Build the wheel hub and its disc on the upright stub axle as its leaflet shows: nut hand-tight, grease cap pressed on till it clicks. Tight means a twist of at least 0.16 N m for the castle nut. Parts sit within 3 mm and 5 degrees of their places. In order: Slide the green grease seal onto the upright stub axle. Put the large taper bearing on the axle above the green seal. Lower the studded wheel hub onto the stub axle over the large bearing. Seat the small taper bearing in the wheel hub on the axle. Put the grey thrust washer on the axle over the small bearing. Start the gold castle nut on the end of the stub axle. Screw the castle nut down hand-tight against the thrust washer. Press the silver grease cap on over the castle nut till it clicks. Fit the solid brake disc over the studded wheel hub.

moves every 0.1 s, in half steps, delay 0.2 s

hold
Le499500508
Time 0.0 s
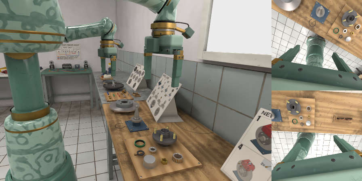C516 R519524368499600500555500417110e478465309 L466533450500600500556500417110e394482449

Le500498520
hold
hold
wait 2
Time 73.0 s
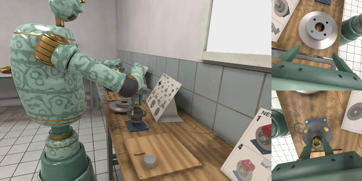C516 R503587481499600500580501560036e493538409 L469586580515587454405500470110e390532593

R498500498500386498500
R498498500500386498500e488518503
R500500500500386500500
R500500500500386500500
R500500500500386500500
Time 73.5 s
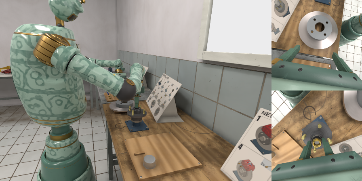C516 R503587480500600500489500599036e490543410 L469586580515587454405500470110e390532592

R498500500500386498500e487520505
R500498500500386500500
R500500500500386500500
R500500500500392500500e487518505
R498500500500410500500
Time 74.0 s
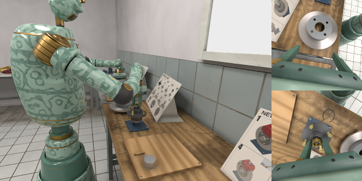C516 R503587481500600500408500540036e487547411 L469586580515587454405500470110e390532593

R498498500500432500500
R500498498500464500500
R500500498500488500500
hold
R498500500500500500484
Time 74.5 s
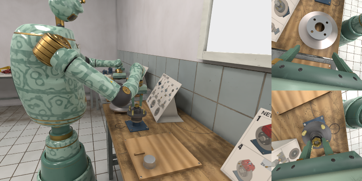C516 R503587481500600500402500480036e486550412 L469586580515587454405500470110e390532593

hold
hold
hold
R500500500502512500492
R500500500500552500500
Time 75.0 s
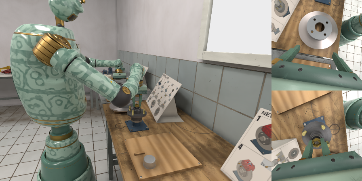C516 R503587480500600500402500479026e486550412 L469586580515587454405500470110e390532593

R500500500500592500500e506490497
R500500500500610500500
R500500500500612500500
R500500500500614500500e511486495
R500500500500614500500
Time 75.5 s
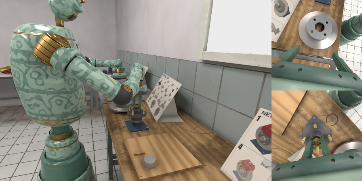C516 R503587480500600500410500544026e487547411 L469586579515587454405500470110e390532593

R500500500500614500500
R500500500500614500500e510486497
R500500500500614500500
R500500500500614500500
R498500500500614500500
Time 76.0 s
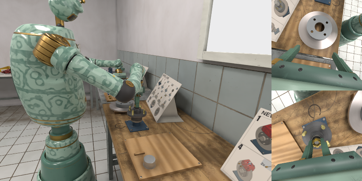C516 R503588480500600500493500600026e490543410 L469586579515587454405500470110e390532593

R498500500500614500500e506486499
R498500500500614502500
R498500500500614502500
R498500500500612500500
R498500500500614500500e506488497
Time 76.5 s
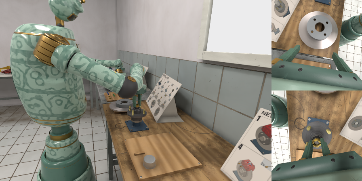C516 R503588480499600500583501556026e493539409 L469586580515587454405500470110e390532593

R498500500500614502500
R498500500500614502500
R498500500500614500500
R498500500500614500500e506488497
R498500500502612502500
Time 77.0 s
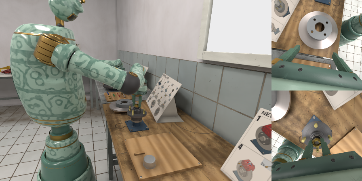C516 R503588480499600500585501448026e495533408 L469586579515587454405500470110e390532593

R498500500502612500500
R498500500500614500500
R498500500500610502500
R498500500502590500500e502492498
R498500500500568500500
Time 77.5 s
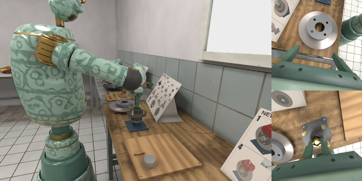C516 R503588480499600501509501400026e497530408 L469586579515587454405500470110e390532593

R498500500500538500500
hold
hold
R498500500502498500510
hold
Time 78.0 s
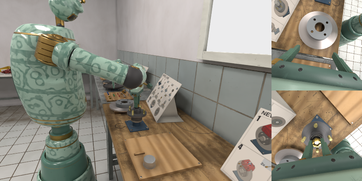C516 R503588480500600501468501405026e497528408 L469586580515587454405500470110e390532593

hold
R500498500500500500500
hold
R500498500500472500500
R500498500500426500500
R500500500500396500500
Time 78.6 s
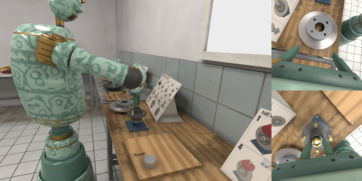C516 R503588481500600501470501405036e497528407 L469586580515587454405500470110e390532593

R500500500500386500500e492522503
R500498500500386500500
R498500498500386498500
R498500498500386498500
R500500498500388498500
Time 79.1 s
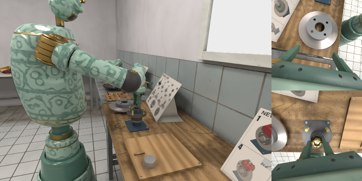C516 R503588481499600501569502427036e495533408 L469586580515587454405500470110e390532593

R500498500500386500500e491518505
R500500500500386500500
R500500500500388500500
R498500500500386498500
R498500498500386498500e490520503
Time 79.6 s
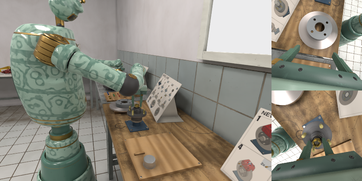C516 R503588481498600500597502522036e494537409 L469586580515587454405500470110e390532593

R500498500500386498500
R500500500500386500500
R500500500500386500500
R500500498500386498500e490520503
R500498498500388498500
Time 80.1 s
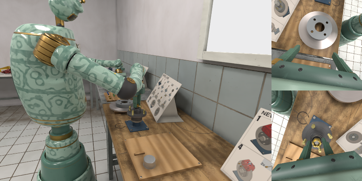C516 R503588481499600500539501592036e492540409 L469586580515587454405500470110e390532593

R498500500500388500500
R498500502500386500500e487518505
R500500500500386500500
R500498500500386498500
R500498498500386498500e488518503
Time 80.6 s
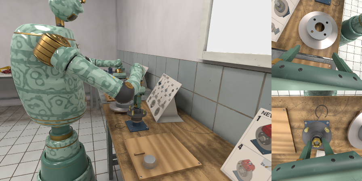C516 R503588481500600500433500574036e489546411 L469586580515587454405500470110e390532593

R498500500500386500500
R498500500500400500500
R500500500500420500500
R500500500500448500500
hold
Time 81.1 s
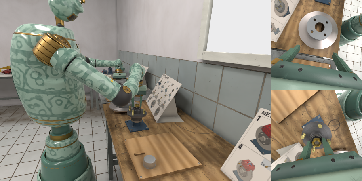C516 R503588481500600501400500496036e486549411 L469586580515587454405500470110e390532593

hold
R500498498500500500484
hold
hold
hold
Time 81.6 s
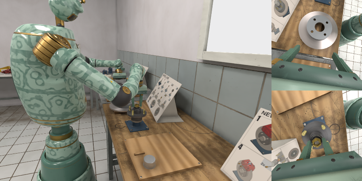C516 R503588481500600501402500480026e486549412 L469586580515587454405500470110e390532593

hold
R500500500500530500492e498502500
R500500500500574500500
R500500500500604500500
R500500500500612500500
R500500500500614500500e508488497
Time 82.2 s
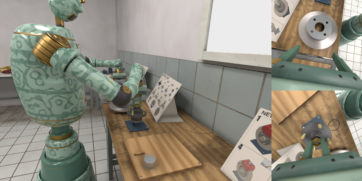C516 R503588480500600500403500524026e487548411 L469586579515587454405500470110e390532593

R500500500500614500500
R500500500500614500500
R500500500500614500500
R498500500500614500500e508486497
R498500500500614500500
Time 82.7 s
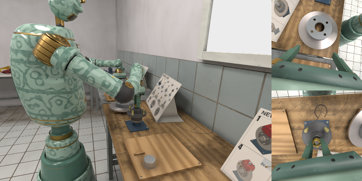C516 R503588480500600500462500593026e489544410 L469586579515587454405500470110e390532593

R498500500500614500500
R498500500500614500500
R498500500500614500500e508488497
R498500500500614500500
R498500500500612502500
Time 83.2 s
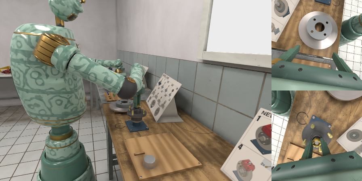C516 R503588480500600499569501572026e492539409 L469586579515587454405500470110e390532593

R498500500500612502500
R498500500500614500500e504488496
R498500500500614500500
R498500500500614500500
R498500500500614500500
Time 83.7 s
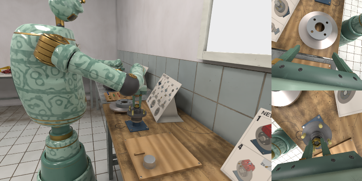C516 R503588480499600500599501487026e494536409 L469586580515587454405500470110e390532593

R498500500502614500500e506488497
R498500500502614500500
R498500500500614500500
R498500500500614502500
R498500500502602500500e504490498
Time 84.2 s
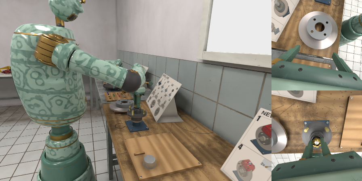C516 R503588480499600500539501408026e496532408 L469586580515587454405500470110e390532593

R500500500502580500500
R500500500502552500500
hold
hold
R498500500500500500510
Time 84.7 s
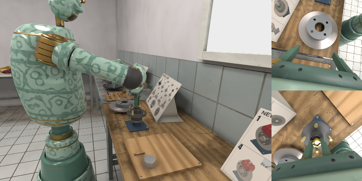C516 R503588480500600501469501405026e497528408 L469586580515587454405500470110e390532593

hold
hold
R500498500502500500500
hold
R500498500500470500500
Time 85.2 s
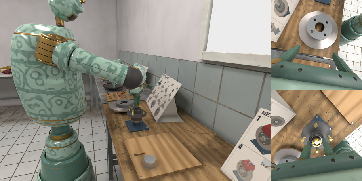C516 R503588480499600501468501405036e497528408 L469586580515587454405500470110e390532593

R500498500500426500500
R500500500500396500500
R500500500500388500500e492522501
R498500500500386500500
R498500498500386498500
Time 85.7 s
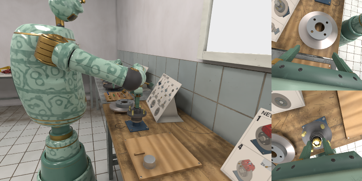C516 R503588481499600501523501403036e497530408 L469586580515587454405500470110e390532593

R500500498500386498500
R500498498500388500500
R500498500500386500500e491518505
R498500500500386500500
R498500500500386500500
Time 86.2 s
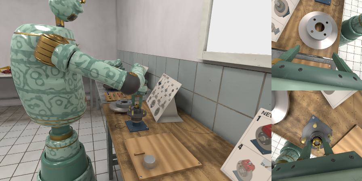C516 R503588480499600500596501471036e495534408 L469586580515587454405500470110e390532593

R500500500500386498500
R500500500500386498500e490520503
R500500500500388500500
R498500498500386500500
R500498498500386498500
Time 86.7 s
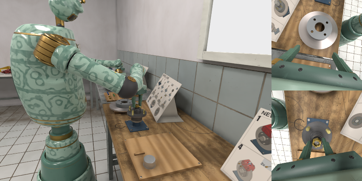C516 R503588481499600500573501568036e493539409 L469586580515587454405500470110e390532593

R500500500500388498500e490518503
R500500500500386500500
R498500500500386500500
R500498500500386500500e488518503
R500498500500386500500
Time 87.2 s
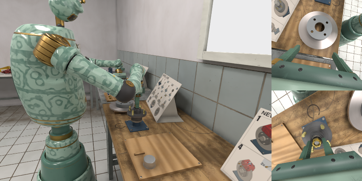C516 R503588480500600500468500595036e490544410 L469586580515587454405500470110e390532593

R498500500500386500500
R500500500500386498500
R500500500502386498500e485520505
R500498500500398500500
R498500500500420500500
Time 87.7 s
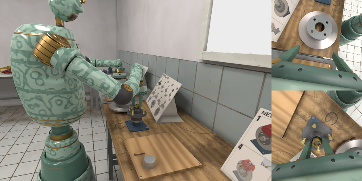C516 R504588481501600501402500520036e487548411 L469586580515587454405500470110e390532593

R498500500500450500500
R498500498500478500500
hold
R500500500500500500484
hold
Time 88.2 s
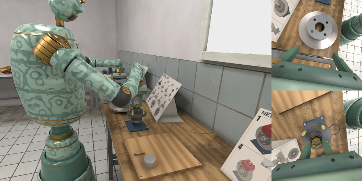C516 R503588481500600501402500479036e486550412 L469586580515587454405500470110e390532593

hold
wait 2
R500498500500530500492
R500498500500574500500e504494496
R500498500500604500500
R500498500500612500500
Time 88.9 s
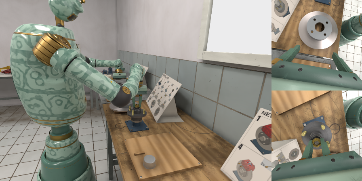C516 R503588481500600501401500487026e486549411 L469586579515587454405500470110e390532593

R500498500500614500500
R500498500500614500500e508488497
R498498500500614500500
R498498500500614500500
R498498500500614500500
